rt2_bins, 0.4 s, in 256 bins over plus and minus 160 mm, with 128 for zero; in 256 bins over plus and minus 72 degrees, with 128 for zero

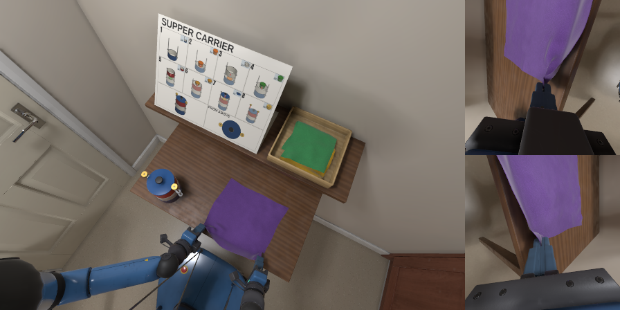R 326 -173 49, 71 11 -70, 70 0 71, 2. L 325 94 53, 71 -7 -70, -71 -1 -71, 2. Base. Camera 293 -52 1037, 36 17 -92, 47 -88 2

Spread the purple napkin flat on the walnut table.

0 116 128 113 127 129 127 247 116 128 114 129 128 128 246 128 128 128
